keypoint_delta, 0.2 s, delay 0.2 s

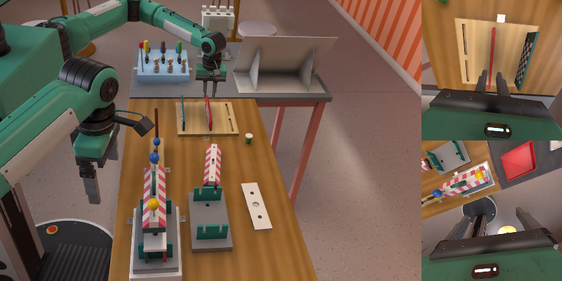R -172 532 524, 0 100 0, -8 0 -100, 110. L 47 779 1219, 0 100 -1, -100 0 0, 21. Base. Camera 890, 4 63 77, 100 -7 0

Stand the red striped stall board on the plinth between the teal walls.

R500500500 L500526527501499497501499504 B500500500
